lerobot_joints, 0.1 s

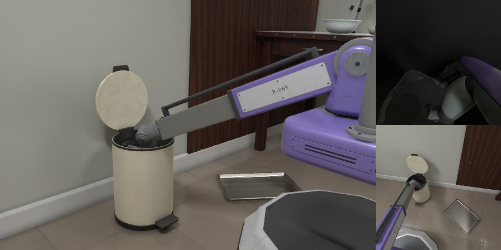R joints -12 64 296 -32 -56 81, 794 92 161, -9 11 -99, 60 -79 -14, 47, tips 15 16 122, 21 80 123, 4 76 123, -12 78 120, -28 80 107. Torso joints 213. Camera -248 886 787, 68 -67 -29, -69 -72 3
{"j1.pos": -12.3, "j2.pos": 64.3, "j3.pos": 295.7, "j4.pos": -32.0, "j5.pos": -55.9, "j6.pos": 81.4, "grip.pos": 51, "thumb_x.pos": 15.3, "thumb_y.pos": 16.1, "thumb_z.pos": 122.0, "index_x.pos": 21.2, "index_y.pos": 80.2, "index_z.pos": 123.2, "middle_x.pos": 4.1, "middle_y.pos": 76.1, "middle_z.pos": 123.0, "ring_x.pos": -12.4, "ring_y.pos": 77.6, "ring_z.pos": 119.8, "little_x.pos": -27.8, "little_y.pos": 79.7, "little_z.pos": 106.8, "t1.pos": 212.9}

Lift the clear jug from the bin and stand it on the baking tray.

{"j1.pos": -12.2, "j2.pos": 63.9, "j3.pos": 299.1, "j4.pos": -32.2, "j5.pos": -55.5, "j6.pos": 81.6, "grip.pos": 45, "thumb_x.pos": 15.3, "thumb_y.pos": 18.6, "thumb_z.pos": 122.0, "index_x.pos": 21.2, "index_y.pos": 79.1, "index_z.pos": 123.2, "middle_x.pos": 4.1, "middle_y.pos": 71.1, "middle_z.pos": 123.0, "ring_x.pos": -12.4, "ring_y.pos": 72.2, "ring_z.pos": 119.8, "little_x.pos": -27.8, "little_y.pos": 75.3, "little_z.pos": 107.8, "t1.pos": 212.9}
